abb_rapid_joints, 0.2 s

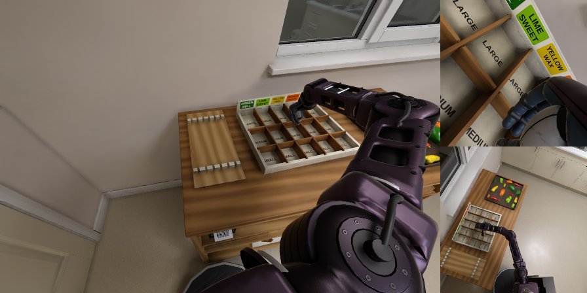R joints 95 85 -114 65 83 -46 2, 394 -639 101, -26 -17 -95, 92 -35 -19, 11, tips 13 28 104, 18 51 105, 3 52 106, -10 52 102, -23 54 92. Torso joints 685. Base. Head -34 49. Camera 114 -48 583, 54 -37 -75, -56 -83 0
MoveAbsJ [94.6,84.8,-114.4,65.1,83.0,-46.3,1.6], vmax, fine, tool0;
g_MoveTo 10.8;
Set_thumb [12.9,27.6,104.3];
Set_index [17.9,50.5,104.7];
Set_middle [3.1,51.6,105.8];
Set_ring [-10.3,51.7,101.8];
Set_little [-23.3,53.6,92.1];
Set_torso [684.9];
Set_base [0.0,0.0,0.0];
Set_head [-34.4,48.8];

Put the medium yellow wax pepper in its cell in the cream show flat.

MoveAbsJ [93.2,86.2,-112.7,64.4,90.7,-44.8,-21.8], vmax, fine, tool0;
g_MoveTo 10.9;
Set_thumb [13.3,27.7,104.3];
Set_index [17.8,50.4,104.5];
Set_middle [3.1,51.7,105.7];
Set_ring [-10.3,51.9,101.9];
Set_little [-23.2,53.5,92.1];
Set_base [0.0,-0.1,0.0];
